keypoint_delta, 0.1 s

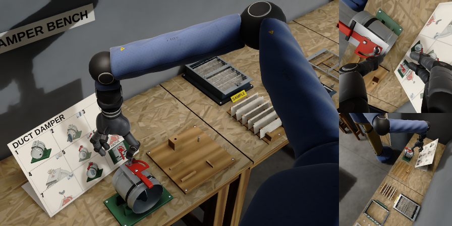R -173 988 865, 0 100 0, -95 0 31, 66, tips 0 -43 175, 15 46 176, -15 46 177. Base. Camera 2086, 0 68 73, 100 0 0

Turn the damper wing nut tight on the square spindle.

R514501494505500498497500501t500495500i500500500m500500500 B500500500
